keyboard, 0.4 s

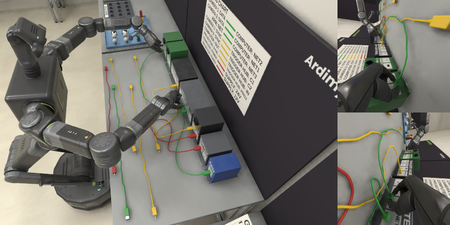R 60 847 738, 67 72 18, -23 -3 97, 3, tips 16 34 124, 16 59 125, 7 45 63, -10 43 56, -22 41 51. L -54 847 1229, 69 71 14, -22 3 98, 3, tips 16 -34 124, 18 -59 125, 7 -45 63, -11 -43 56, -22 -42 51. Base. Camera 1777, 0 78 63, 100 0 0

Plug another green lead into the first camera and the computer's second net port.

R> d7 k2 q4 x3 thumb 1 3 -2 index 1 -5 -4 L> d6 w3 i2 e3 x3 thumb 1 -4 -2 index 1 4 -3
